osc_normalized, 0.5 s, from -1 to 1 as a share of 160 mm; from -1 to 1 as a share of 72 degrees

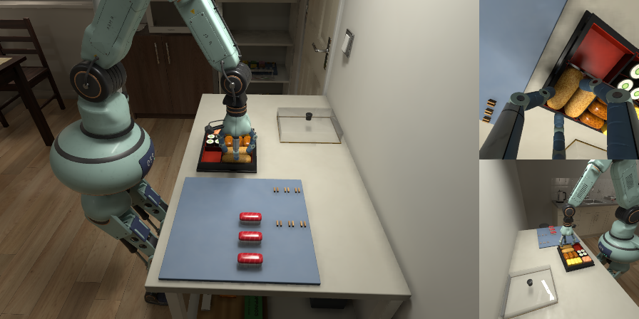R 391 -68 65, 0 0 -100, 0 100 0, 53, tips 0 -16 147, 38 22 147, -38 22 147. Base. Camera 424 -834 641, -2 79 -62, 100 3 0

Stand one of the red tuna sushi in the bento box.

[0.019, -0.076, 0.054, 0.000, 0.000, 0.000, 0.27, 0.000, 0.000, 0.000, 0.000, 0.000, 0.000, 0.000, 0.000, 0.000, 0.000, 0.000, 0.000]
